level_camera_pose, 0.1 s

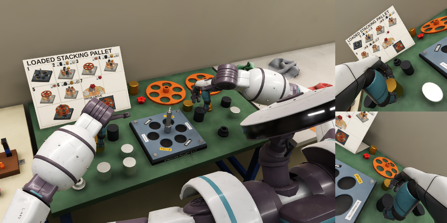R 216 830 1093, 0 100 1, -38 -1 93, 62, tips 21 17 153, 34 99 155, 9 100 154. L -211 834 838, 0 100 0, 47 0 -88, 41, tips 21 -28 153, 33 -89 155, 8 -89 155. Base. Camera 921, 5 63 78, 100 -8 0
R554708523500600501462499593062t500500500i500500500m500500500 L447709460500600500547500412041t500500500i500500500m500500500 B500500500

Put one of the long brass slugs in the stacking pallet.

L459701462500600500551500414026t503468491i498517496m500516495
